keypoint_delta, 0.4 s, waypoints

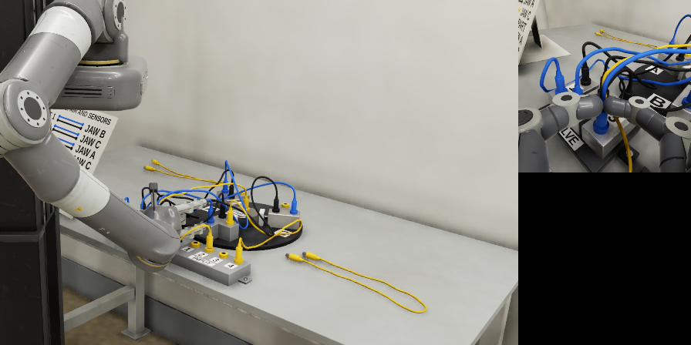R -217 548 1381, -14 15 98, 99 0 14, 0, tips 0 -14 159, 30 113 167, 0 9 161, -30 113 166. Base. Camera 636, 2 30 96, 100 -6 0

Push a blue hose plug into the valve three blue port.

R500504499501502500501502500t500510494i500503498m500485491r500498501 B500500500
